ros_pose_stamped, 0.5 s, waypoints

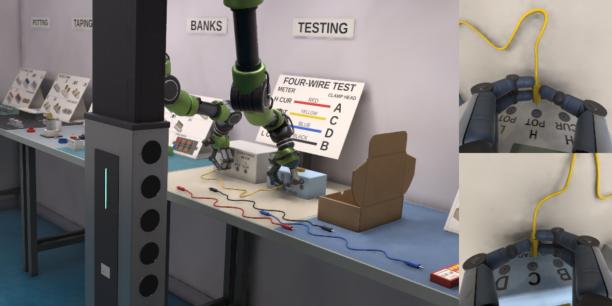R 496 -42 31, 0 14 -99, -9 99 14, 5, tips 0 -14 126, 12 8 129, -12 9 130. L 496 274 32, -1 -14 -99, 10 98 -14, 6, tips 0 13 127, 12 -9 130, -12 -10 130. Base. Camera -957 -1302 528, 68 71 -19, 73 -68 5
right_pose: {position: {x: 0.4958, y: -0.0421, z: 0.0307}, orientation: {x: -0.043, y: 0.997, z: 0.070, w: 0.005}}
right_gripper: {position: 0.0049}
right_thumb: {thumb_x: 0.0000, thumb_y: -0.0135, thumb_z: 0.1262}
right_index: {index_x: 0.0115, index_y: 0.0080, index_z: 0.1294}
right_middle: {middle_x: -0.0115, middle_y: 0.0089, middle_z: 0.1299}
left_pose: {position: {x: 0.4964, y: 0.2737, z: 0.0315}, orientation: {x: -0.051, y: -0.996, z: 0.071, w: 0.002}}
left_gripper: {position: 0.0055}
left_thumb: {thumb_x: 0.0000, thumb_y: 0.0133, thumb_z: 0.1274}
left_index: {index_x: 0.0115, index_y: -0.0090, index_z: 0.1302}
left_middle: {middle_x: -0.0115, middle_y: -0.0095, middle_z: 0.1303}
base: {forward: 0.0000, left: 0.0000, turn_left: 0.000}

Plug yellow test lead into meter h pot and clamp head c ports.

right_pose: {position: {x: 0.5118, y: -0.0443, z: 0.0312}, orientation: {x: -0.049, y: 0.996, z: 0.072, w: 0.004}}
right_gripper: {position: 0.0000}
right_thumb: {thumb_x: 0.0000, thumb_y: -0.0040, thumb_z: 0.1211}
right_index: {index_x: 0.0115, index_y: 0.0003, index_z: 0.1247}
right_middle: {middle_x: -0.0115, middle_y: 0.0006, middle_z: 0.1252}
left_pose: {position: {x: 0.5133, y: 0.2740, z: 0.0331}, orientation: {x: -0.053, y: -0.996, z: 0.072, w: 0.005}}
left_gripper: {position: 0.0000}
left_thumb: {thumb_x: 0.0000, thumb_y: 0.0057, thumb_z: 0.1235}
left_index: {index_x: 0.0115, index_y: -0.0025, index_z: 0.1265}
left_middle: {middle_x: -0.0115, middle_y: -0.0025, middle_z: 0.1262}
